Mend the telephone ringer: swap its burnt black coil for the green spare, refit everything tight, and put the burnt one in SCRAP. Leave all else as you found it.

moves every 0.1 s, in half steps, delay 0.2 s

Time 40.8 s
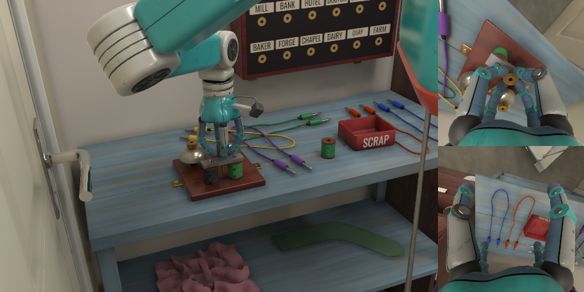C527 R627585493500600500402500522126t500427623i572500623m500572623r428500623e671535435 L495610463500600499528499404016t500514623i515500622m500484622r485500622e471539397

L502498501499390502500
L500498500499392502500
L500496500502390501500
L500496500502390501500
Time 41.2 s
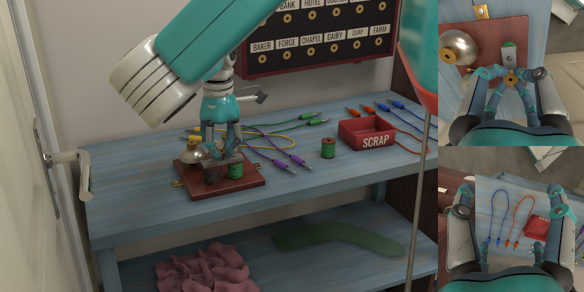C527 R627585493500600500402500522126t500427623i572500623m500572623r428500623e671535435 L495610463500600500590500457016t500514623i515500622m500484622r485500622e478548393

L500498500500390500500
L500498500499392502500
L500498500499398502500
L500496500500430500500
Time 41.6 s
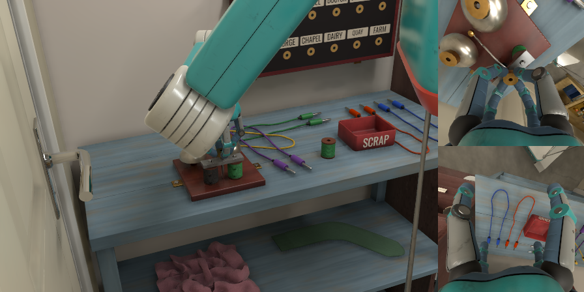C527 R627585493500600500402500522126t500427623i572500623m500572623r428500623e671535435 L495610463500600500592500538016t500514623i515500622m500484622r485500622e489558391

L500494500500464500500
L500494500
L501496498500498500500
hold
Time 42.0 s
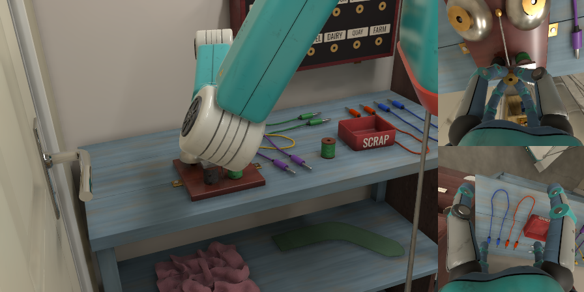C527 R627585493500600500402500522126t500427623i572500623m500572623r428500623e671535435 L495609463500600500559500581016t500514623i515500622m500484622r485500622e498564391

L500498500500500500500
L500496500
L503484499
L508470498
L527468496500506500500
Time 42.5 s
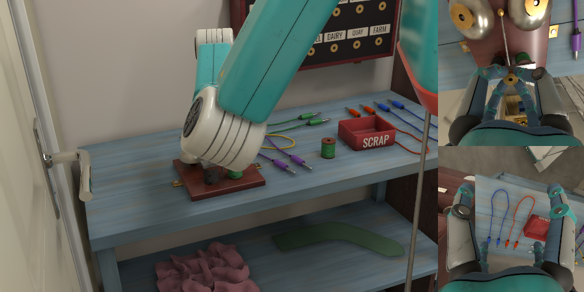C527 R627585493500600500402500522126t500427623i572500623m500572623r428500623e671535435 L495609463500600500558500581016t500514623i515500622m500484622r485500622e498564392

L547476496500512500500
L571486493500514500500
L586496491500514500500e524512500
L591510492500514500500e529514500
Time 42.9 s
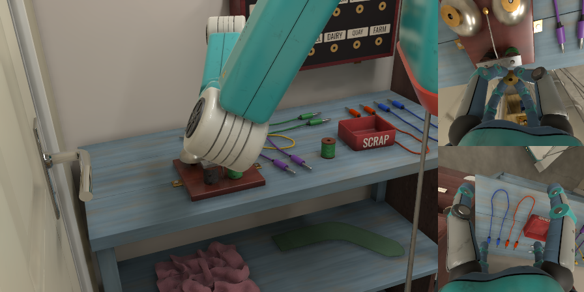C527 R627585493500600500402500522126t500427623i572500623m500572623r428500623e671535435 L503603463500600500563500578016t500514623i515500622m500484622r485500622e499565392

L586526491500512500500e533516498
L569550492500512500500e529514493
L548568494500514500500e523508491
L527566496501514498500e513504492
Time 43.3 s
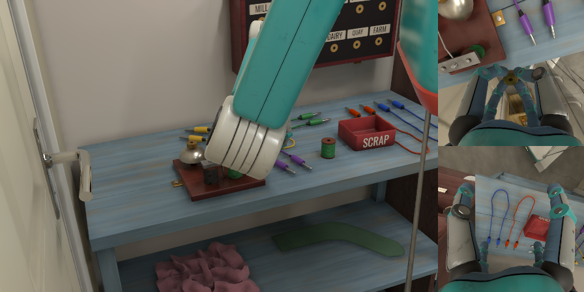C527 R627585493500600500402500522126t500427623i572500623m500572623r428500623e671535435 L522608461500600500570500571016t500514623i515500622m500484622r485500622e505568392

L511556498501514498500
L504542498500514500500
L501530498500512500500
L498518499
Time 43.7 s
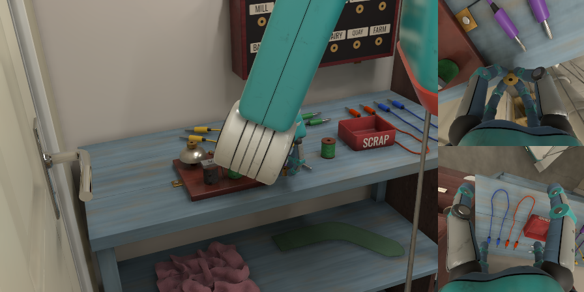C527 R627585493500600500402500522126t500427623i572500623m500572623r428500623e671535435 L527622461500600500578500563016t500514623i515500622m500484622r485500622e508569391

L498510499500502500500t500486493i482500490m500519490r518500491
L500506500t500495498i493500497m500507497r506500497
L501502498t500501500i501500500m500499500r499500500
L501500498t500502500i502500500m500498500r498500500
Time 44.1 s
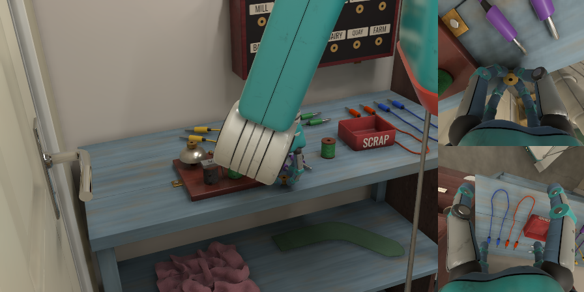C527 R627585493500600500402500522126t500427623i572500623m500572623r428500623e671535435 L527626461500600500580500560017t500514623i515500622m500484623r485500622e508569391

Lt500503500i503500500m500497500r497500500
Lt500504500i504500500m500496500r496500500
L498498499t500507500i506500500m500494500r494500500
Lm500496500
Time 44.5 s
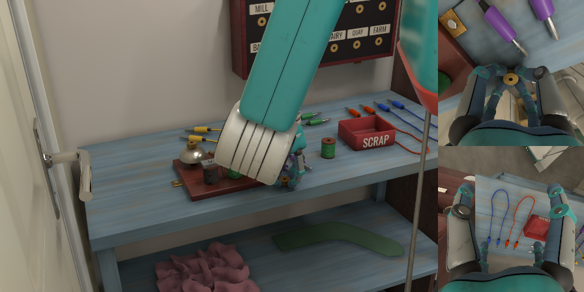C527 R627585493500600500402500522126t500427623i572500623m500572623r428500623e671535435 L527627461500600500580500560023t500517624i518500623m500481623r482500623e509569391

Lm500497500
Lt500500499i501500500m500499500r499500500
L498484499t500508499i509500500m500492500r492500500
L498466499t500508500m500492500r492500500
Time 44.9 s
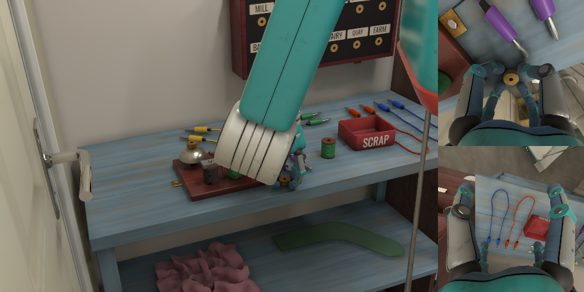C527 R627585493500600500402500522126t500427623i572500623m500572623r428500623e671535435 L527627461500600500580500560033t500524624i523500623m500477623r477500623e509569391

L497444501500504500500
L491426499500512500500m500496500e473488508
L472420502500516500500e460482512
L448428505500516500500e453478512
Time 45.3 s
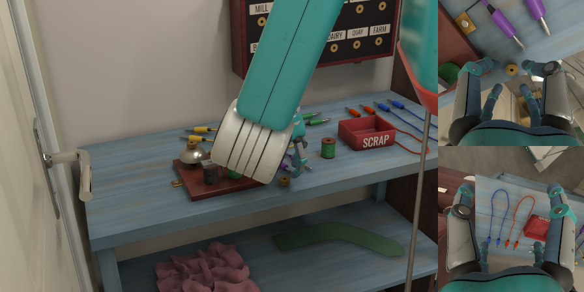C527 R627585493500600500402500522126t500427623i572500623m500572623r428500623e671535435 L527618461500600500582500558048t500531623i531500623m500470623r470500623e508569391

L425450507500516500500e448472505
L409476508500516500500
L407494509500516500500
L415500507500518500500
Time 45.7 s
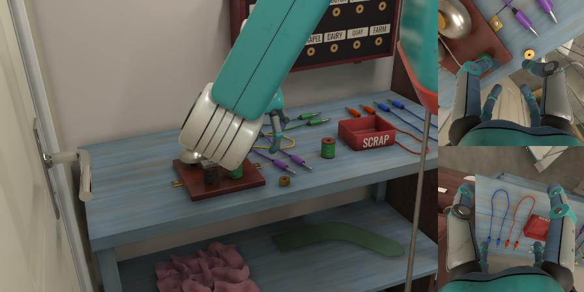C527 R627585493500600500402500522126t500427623i572500623m500572623r428500623e671535435 L514605462499600500588500547049t500531623i532500623m500469623r469500623e497564393

L435504506500516500500
L453510504500516500500
L472508502500512500500
hold
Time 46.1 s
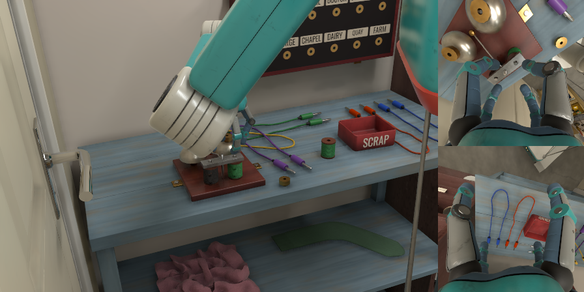C527 R627585493500600500402500522126t500427623i572500623m500572623r428500623e671535435 L497606464500600500594500535049t500531623i532500623m500468623r469500623e489558392

hold
L501498498
Lt500503501i504500501m500497501r495500501
Lt500514503i519500503m500487503r479500503
Lt500525503i545500498m500472503r455500498
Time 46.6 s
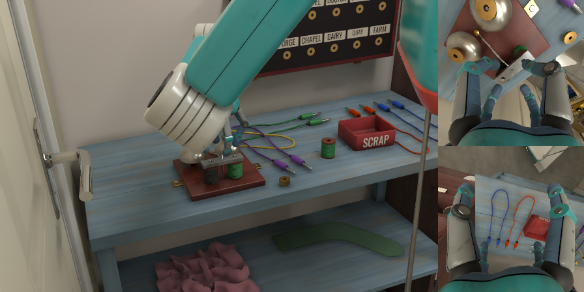C527 R627585493500600500402500522126t500427623i572500623m500572623r428500623e671535435 L495607464500600500595500532049t500531623i532500623m500468623r469500623e487557392

Lt500535500i554500489m500464500r446500489
Lt500527497m500470497r455500484
Lt500518496i523500489r477500489
Li511500492r489500492
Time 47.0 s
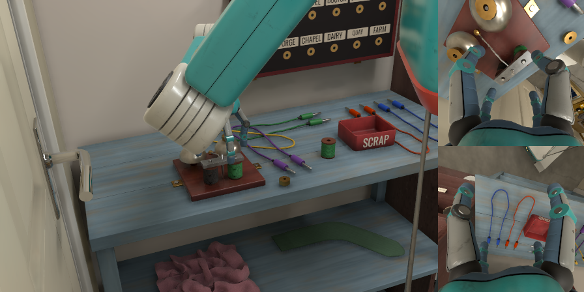C527 R627585493500600500402500522126t500427623i572500623m500572623r428500623e671535435 L495607464500600500595500532096t500554627i568500624m500445627r432500624e487557392

Lt500504499i508500494r493500495
Li506500495
Li504500497r497500497
L501510498i502500498r497500497
